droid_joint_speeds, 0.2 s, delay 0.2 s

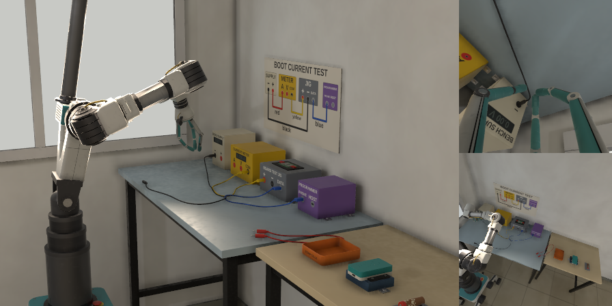R joints 123 -1 -105 101 89 -65 -13, 587 238 97, 32 17 -93, -44 90 1, 14, tips 0 -27 200, 6 3 200, -6 3 199. Torso joints 220. Base. Camera -314 -2323 695, 37 90 -22, 92 -38 0

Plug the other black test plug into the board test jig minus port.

[-0.13, 0.54, 0.13, 0.55, 0.24, 0.07, -1.30, 0.92, 0.000, 0.000, 0.000, 0.000, 0.000, 0.000, 0.000, 0.000, 0.000, 0.002, 0.000, 0.000, 0.00]
